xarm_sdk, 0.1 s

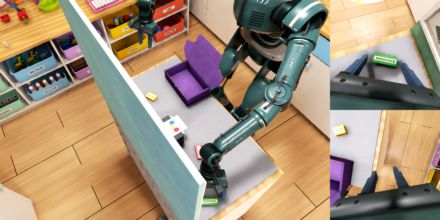R 492 -270 930, 19 9 -98, 41 -91 0, 44. L 654 484 834, 24 39 -89, 85 -52 0, 95. Base. Camera 869 644 1859, -23 -48 -85, -85 52 -6
right.set_servo_cartesian([492.0, -270.2, 930.3, 179.9, -12.1, 24.5])
right.set_gripper_position(343)
left.set_servo_cartesian([654.1, 483.8, 834.4, 179.9, -27.1, 58.5])
left.set_gripper_position(731)
base.move(0.0, 0.0, 0.0)

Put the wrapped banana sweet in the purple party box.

right.set_servo_cartesian([491.7, -270.2, 930.1, 180.0, -12.1, 24.5])
left.set_servo_cartesian([656.7, 487.5, 826.4, 179.6, -27.1, 58.6])
left.set_gripper_position(476)
base.move(0.0, -0.1, 0.0)
